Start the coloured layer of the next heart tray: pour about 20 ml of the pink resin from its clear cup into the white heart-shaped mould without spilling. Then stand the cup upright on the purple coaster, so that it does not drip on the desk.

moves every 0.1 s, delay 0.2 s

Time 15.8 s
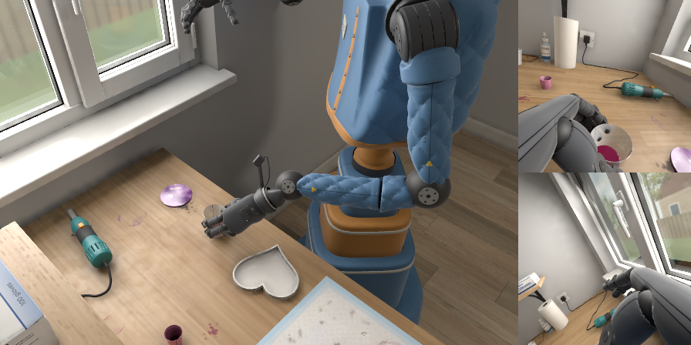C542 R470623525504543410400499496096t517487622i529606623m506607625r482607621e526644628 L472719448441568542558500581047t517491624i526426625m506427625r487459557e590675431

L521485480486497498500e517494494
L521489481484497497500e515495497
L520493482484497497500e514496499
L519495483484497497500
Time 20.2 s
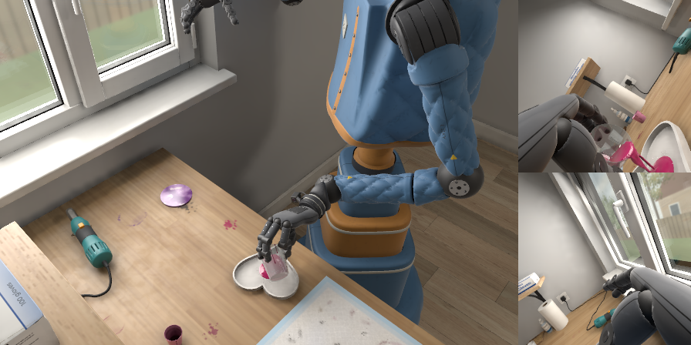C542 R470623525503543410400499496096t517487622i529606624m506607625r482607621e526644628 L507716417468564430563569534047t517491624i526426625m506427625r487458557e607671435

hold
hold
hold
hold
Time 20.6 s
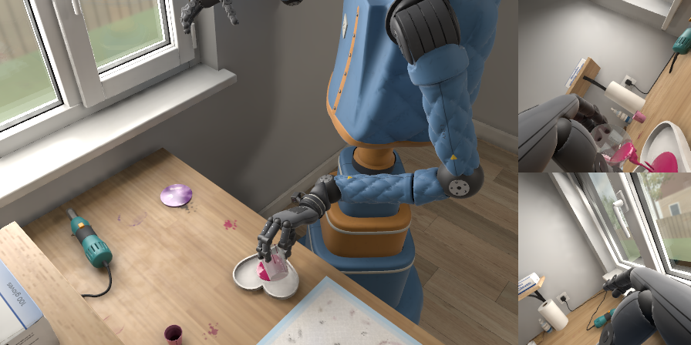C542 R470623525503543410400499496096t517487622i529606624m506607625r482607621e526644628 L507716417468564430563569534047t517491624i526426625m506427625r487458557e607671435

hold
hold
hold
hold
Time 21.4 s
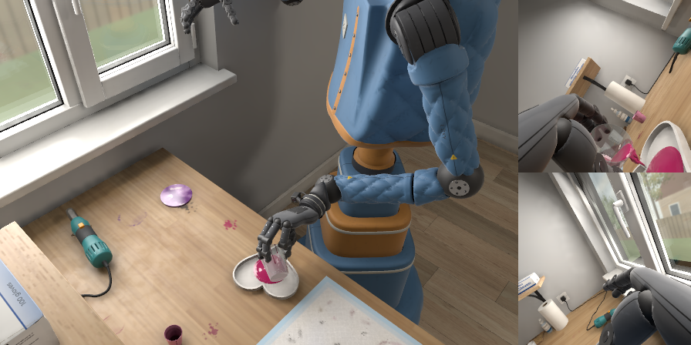C542 R470623525503543410400499496096t517487622i529606624m506607625r482607621e526644628 L507716417468564430563569534047t517491624i526426625m506427625r487458557e607671435

L501500498506500502500
L502500496512500503500
L503501495515500504500
L503501495516500505500
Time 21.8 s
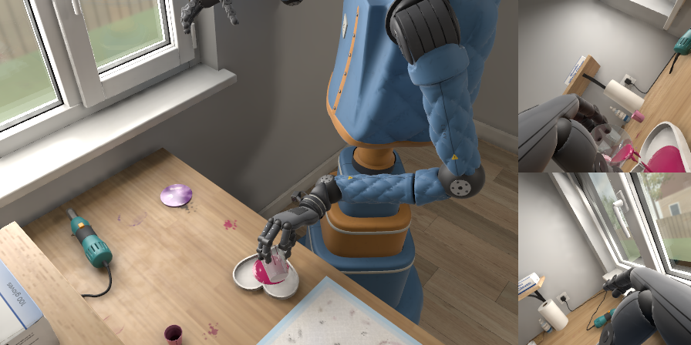C542 R470624525503543410400499496096t517487622i529606624m506607625r482607621e526644628 L507716417467568434562568539047t517491624i526426625m506427625r487458557e608671435

L503498494517500506500e508492487
L502494495517500506500
L502494496517500505500
L502494496517500505500
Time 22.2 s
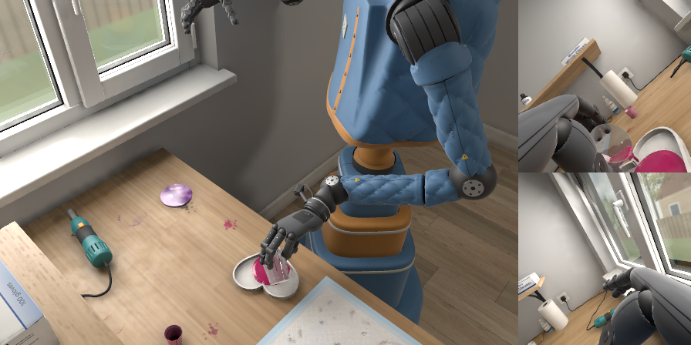C542 R470624525504543410400499496096t517487622i529606624m506607625r482607621e526644628 L508717415461579453557561555047t517491624i526426625m506427625r487458557e611668431

L502495496516500505500
L502495496516500506500
L502496496517500506500e506489487
L502497497517500505500e505489486
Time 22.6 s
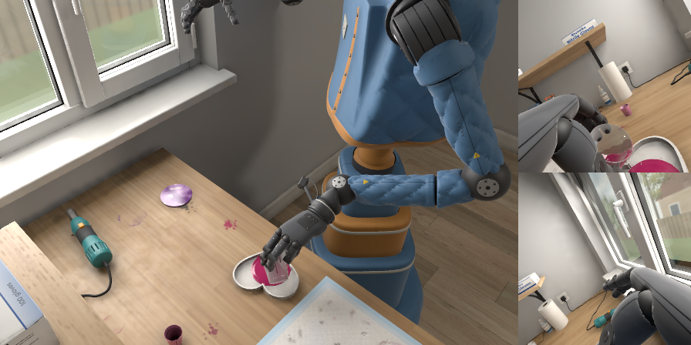C542 R470623525503543410400499496096t517487622i529606624m506607625r482607621e526644628 L508715414453585476552548570047t517491624i526426625m506427625r487458557e616663425

L500498499517500505500
L499498501517500505500
L496498504517501505500
L493499507517502505500
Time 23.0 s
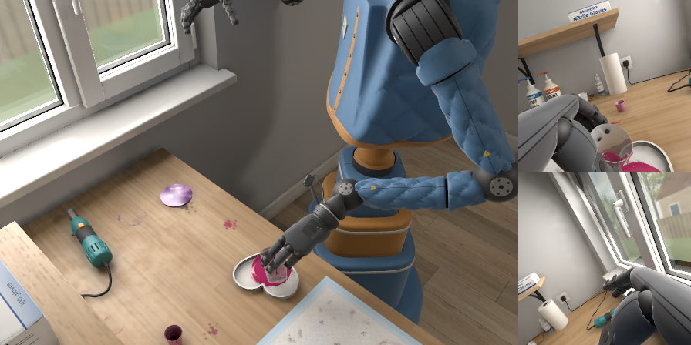C542 R470624525503543410400499496096t517487622i529606624m506607625r482607621e526644628 L507714414447585496549534580047t517491624i526426625m506427625r487458557e618659421

L489499511516502505500e493499491
L486499515516502505500e489501492
L480499521517503505500
L474499527516504504500
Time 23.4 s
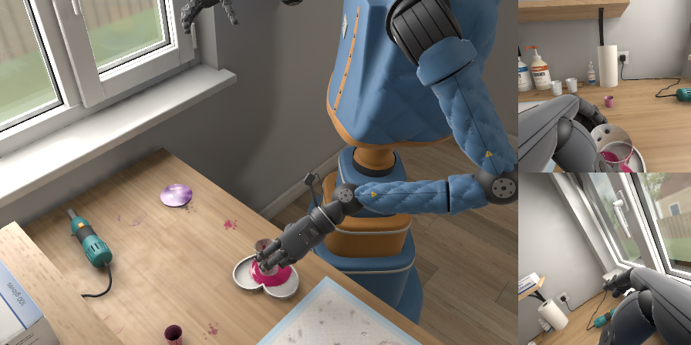C542 R470624525503543410400499496096t517487622i529606624m506607625r482607621e526644628 L503714418441579518549517585047t517491624i526426625m506427625r487458557e617658418

L469499533512505503500
L465497537508505502500
L464497538504505501500e462517503
L464497538501506500500e460516504
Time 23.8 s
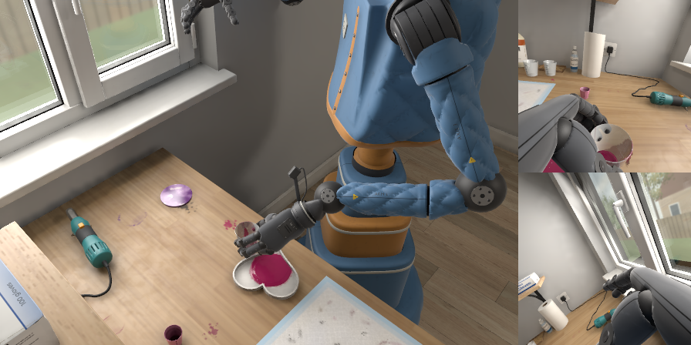C542 R470624525503543410400499496096t517487622i529606624m506607625r482607621e526644628 L490714432439569538554502584047t517491624i526426625m506427625r487458557e609662417

L464498537500506500500e460516510
L464498538500506500500
L464499538500506500500
L464500538500506500500
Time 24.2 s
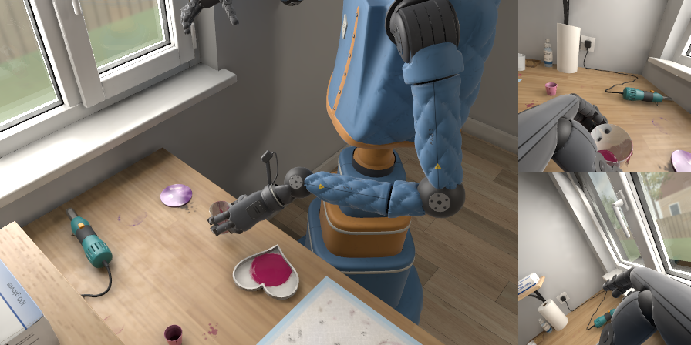C542 R470624525503543410400499496096t517487622i529606624m506607625r482607621e526644628 L474714448442568544561500580047t517491624i526426625m506427625r487458557e592670420

L464501538500506500500
L464501537500505500500e458505521
L466502536500505500500e459502521
L469503533500505500500e463500521
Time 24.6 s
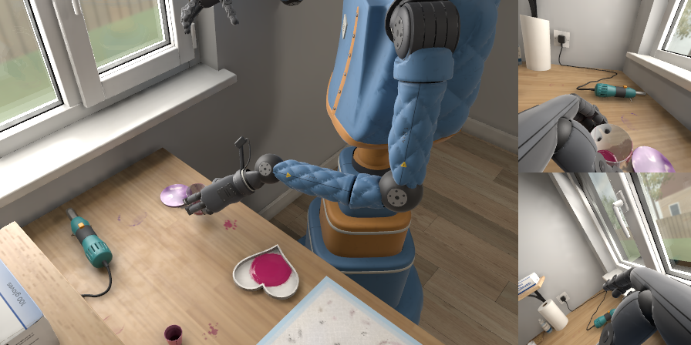C542 R470623525503543410400499496096t517487622i529606624m506607625r482607621e526644628 L458715465446568549567500574047t517491624i526426625m506427625r487458557e575675429

L474503528500504500500
L479501523500503500500
L485501516500502500500
L490501511500502500500
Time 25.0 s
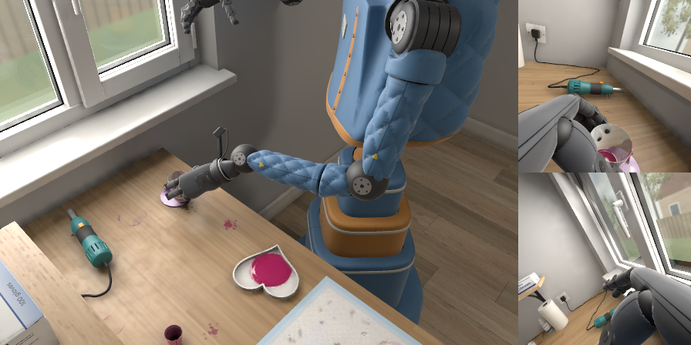C542 R469624525503543410400499496096t517487622i529606624m506607625r482607621e526644628 L444717479449569552572500569047t517491624i526426625m506427625r487458557e559675438

L495500506
hold
hold
hold
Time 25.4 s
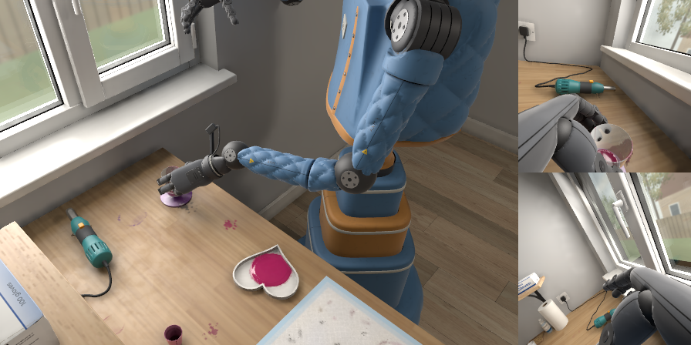C542 R470624525503543410400499496096t517487622i529606624m506607625r482607621e526644628 L440717483451569553574500568047t517491624i526426625m506427625r487458557e553674442

hold
hold
hold
L501499499
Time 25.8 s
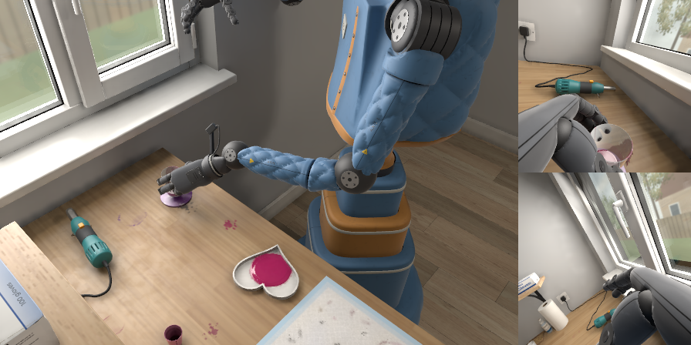C542 R470624525503543410400499496096t517487622i529606624m506607625r482607621e526644628 L440717483451569553574500568047t517491624i526426625m506427625r487458557e553674442

hold
hold
hold
L502501499
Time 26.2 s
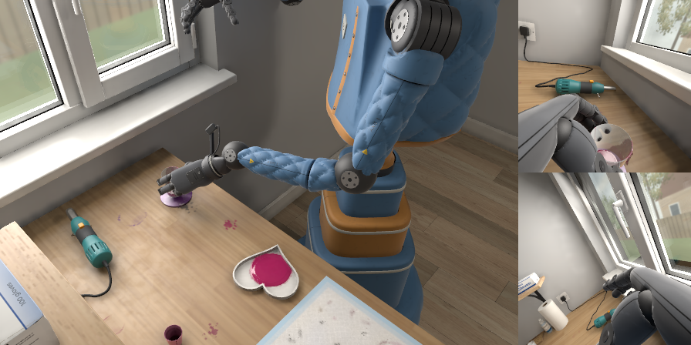C542 R470624525503543410400499496096t517487622i529606623m506607625r482607621e526644628 L440717483451569553574500568047t517491624i526426625m506427625r487458557e553674442

L502505499
L501506500501500500500
L501505501
L501503500
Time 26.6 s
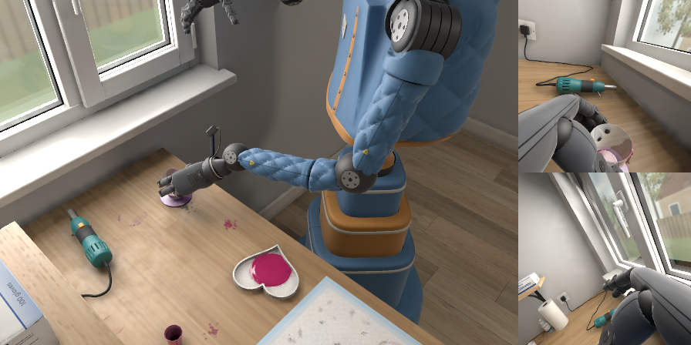C542 R470623525503543410400499496096t517487622i529606624m506607625r482607621e526644628 L440719482451569554574500568047t517491624i526426625m506427625r487458557e553675442

L501502500
hold
hold
hold
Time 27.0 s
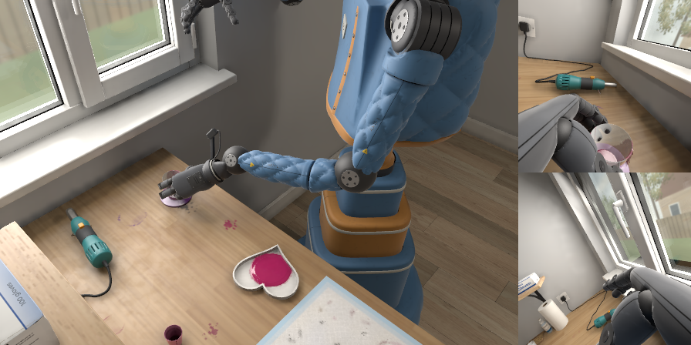C542 R470623525503543410400499496096t517487622i529606624m506607625r482607621e526644628 L440721483451568554574500568047t517491624i526426625m506427625r487458557e553675443

L501498499t501491500i500505499m500504499
Lt500499500i500501500m500501500
L501497499t500501500i500499500m500499500
L502497499t500501500i500498500m500498500
